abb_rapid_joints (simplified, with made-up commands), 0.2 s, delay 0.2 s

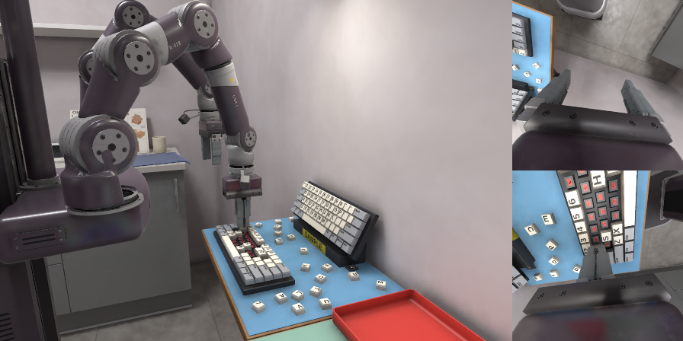R joints -20 24 26 109 0 21 -63, 380 -76 48, 0 0 -100, -99 13 0, 6. L joints -2 7 18 114 0 41 2, 382 178 177, 0 0 -100, 0 100 0, 94. Torso joints 691. Base. Camera 67 -816 369, 42 88 -22, 90 -44 -2
T_ROB_R: MoveAbsJ [-19.6,24.4,26.1,108.7,-0.3,21.0,-62.7], v10, fine, tool0;
T_ROB_R: g_MoveTo 6.0;
T_ROB_L: MoveAbsJ [-1.9,6.7,17.9,114.0,-0.1,41.4,2.0], v10, fine, tool0;
T_ROB_L: g_MoveTo 94.0;
Set_torso [690.6];
Set_base [0.0,0.0,0.0];

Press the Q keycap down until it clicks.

T_ROB_R: MoveAbsJ [-19.7,26.7,27.1,107.4,-0.3,19.2,-62.6], v50, fine, tool0;
T_ROB_R: g_MoveTo 8.0;
T_ROB_L: MoveAbsJ [-1.9,7.0,17.9,113.7,0.0,41.5,1.9], v10, fine, tool0;
Set_base [0.1,0.0,0.0];
